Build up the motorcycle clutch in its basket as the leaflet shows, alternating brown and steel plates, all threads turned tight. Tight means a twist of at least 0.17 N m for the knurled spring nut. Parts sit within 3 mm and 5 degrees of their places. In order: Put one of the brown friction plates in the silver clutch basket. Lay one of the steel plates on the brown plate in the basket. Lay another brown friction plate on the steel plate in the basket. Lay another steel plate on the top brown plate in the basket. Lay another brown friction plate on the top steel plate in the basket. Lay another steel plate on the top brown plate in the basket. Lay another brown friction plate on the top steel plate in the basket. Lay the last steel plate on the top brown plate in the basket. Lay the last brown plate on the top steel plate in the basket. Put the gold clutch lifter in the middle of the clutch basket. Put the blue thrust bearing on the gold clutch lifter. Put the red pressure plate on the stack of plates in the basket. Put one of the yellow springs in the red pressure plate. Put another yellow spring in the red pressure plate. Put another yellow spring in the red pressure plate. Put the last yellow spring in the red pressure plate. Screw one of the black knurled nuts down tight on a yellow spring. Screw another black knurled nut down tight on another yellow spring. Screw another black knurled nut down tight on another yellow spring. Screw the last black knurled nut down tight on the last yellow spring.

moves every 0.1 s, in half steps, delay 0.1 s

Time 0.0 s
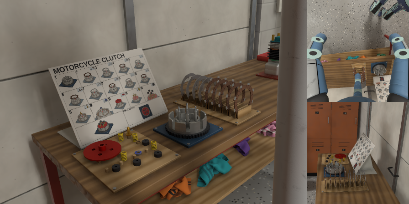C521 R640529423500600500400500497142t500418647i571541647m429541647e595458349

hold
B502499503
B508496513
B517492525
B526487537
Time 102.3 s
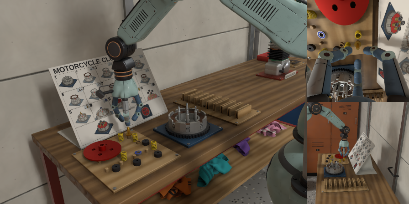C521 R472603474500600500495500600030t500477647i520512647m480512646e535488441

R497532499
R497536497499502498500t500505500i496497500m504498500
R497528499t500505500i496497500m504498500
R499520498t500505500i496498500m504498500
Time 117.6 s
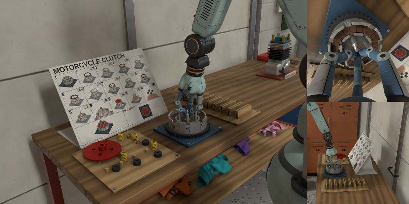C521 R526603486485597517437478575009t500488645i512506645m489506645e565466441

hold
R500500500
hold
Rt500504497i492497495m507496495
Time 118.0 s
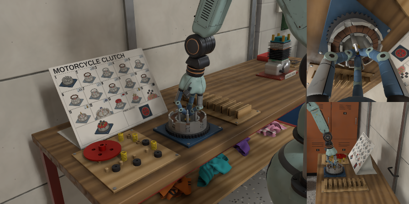C521 R526603486485597517437477575009t500488645i512506645m489506645e565466442

Rt500493500i503503499m497502499
Rt500483501i514509501m486509501
Rt500480502i517511502m483511502
hold
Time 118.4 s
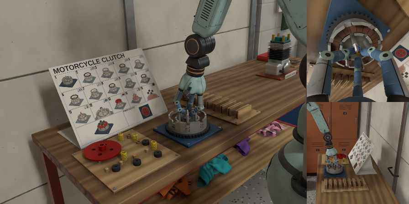C521 R526603486485597517437477575018t500481645i514508644m486508644e565466442

R500500500i508505501m491506501
Ri506505501m494505501
Rm495504501
R500500500
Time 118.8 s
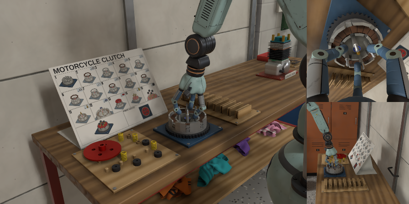C521 R526603485485597517437477575049t500467647i528515646m472515646e565466441

R501500497m498503501
R503496497m500502501
R503490497i499500500m502499500
R503474497i498499500
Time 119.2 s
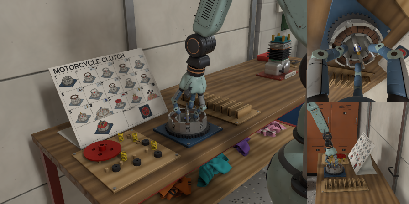C521 R526602485485597517437477575054t500467647i531518647m469519647e565466441

R501452497m502498499
R491436493
R473428488
R441448473
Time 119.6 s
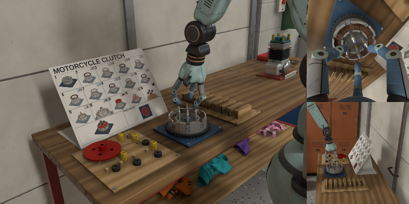C521 R525591484485597517437477575051t500467647i529517647m471517646e570461435

R406480458499500498500
R386502449497500497500
R379506446
R381506447497500499500
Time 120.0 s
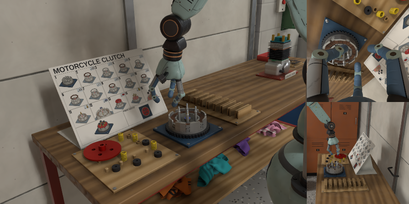C521 R504586474487598516437479575050t500467647i529517647m471517646e565462430

R383506446
R380506445498500501500
R383506446497500499500
R389516450
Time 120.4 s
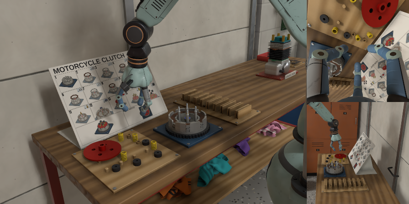C521 R478588462489598515437481575050t500467647i529517647m471517646e550469428

R400532454498498501500
R421548462
R442562473
R460564482499500503500
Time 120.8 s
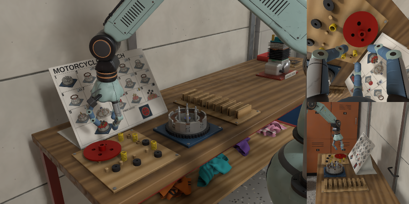C521 R458596452490598514436483575050t500467647i529517647m471517646e534481426

R468556487
R482536493
R494516496
hold
